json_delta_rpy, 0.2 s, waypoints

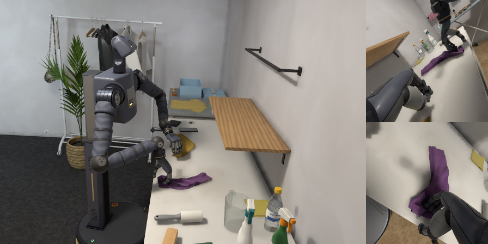R 353 -227 138, -39 -8 -92, 91 16 -39, 44, tips 15 18 124, 21 77 125, 4 77 126, -13 76 122, -27 78 110. L 381 57 158, 27 -29 -92, -62 68 -39, 0, tips 11 -42 121, 22 -48 125, 3 -51 126, -13 -51 122, -27 -53 109. Base. Camera 683 -1699 1042, -14 93 -35, 98 17 6

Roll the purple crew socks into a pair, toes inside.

{"right": {"position": {"x": -14.7, "y": -2.1, "z": -5.0}, "rotation": {"roll": 0.4, "pitch": -0.6, "yaw": 0.0}, "grip": 0.52, "thumb": {"thumb_x": 0.1, "thumb_y": -1.5, "thumb_z": 0.0}, "index": {"index_x": 0.0, "index_y": 0.6, "index_z": 0.0}, "middle": {"middle_x": -0.6, "middle_y": 9.4, "middle_z": 2.0}, "ring": {"ring_x": 0.0, "ring_y": 2.3, "ring_z": 0.0}, "little": {"little_x": 0.0, "little_y": 1.5, "little_z": 0.0}}, "left": {"position": {"x": -0.1, "y": -0.2, "z": -0.2}, "rotation": {"roll": 0.1, "pitch": 0.0, "yaw": 0.0}, "thumb": {"thumb_x": 0.6, "thumb_y": -1.4, "thumb_z": 0.4}, "index": {"index_x": 0.9, "index_y": -0.9, "index_z": 0.6}, "middle": {"middle_x": 0.3, "middle_y": 1.8, "middle_z": -1.0}, "ring": {"ring_x": 0.0, "ring_y": -0.1, "ring_z": 0.0}}, "base": {"forward": -0.1, "left": 0.0, "turn_left": 0.0}}
